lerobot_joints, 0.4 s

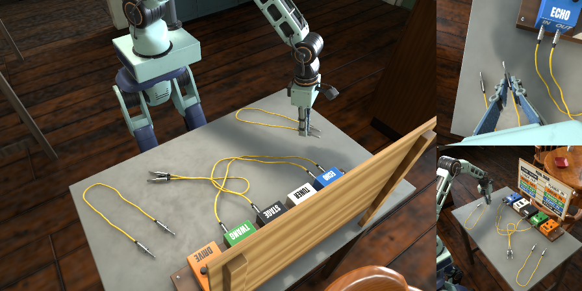R joints -24 47 2 86 -1 38 -3, 584 260 79, 14 8 -99, 47 -88 0, 12. Torso joints 390. Base. Camera 1004 -338 769, -56 35 -75, 55 83 -2
{"j1.pos": -23.6, "j2.pos": 46.7, "j3.pos": 1.7, "j4.pos": 86.0, "j5.pos": -0.9, "j6.pos": 37.9, "j7.pos": -2.7, "grip.pos": 9, "t1.pos": 390.4, "forward.pos": 0.0, "left.pos": 0.0, "turn_left.pos": 0.0}

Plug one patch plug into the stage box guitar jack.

{"j1.pos": -15.6, "j2.pos": 43.3, "j3.pos": -1.8, "j4.pos": 92.3, "j5.pos": 1.8, "j6.pos": 35.1, "j7.pos": -0.5, "grip.pos": 0, "t1.pos": 390.4, "forward.pos": 0.0, "left.pos": 0.0, "turn_left.pos": 0.0}
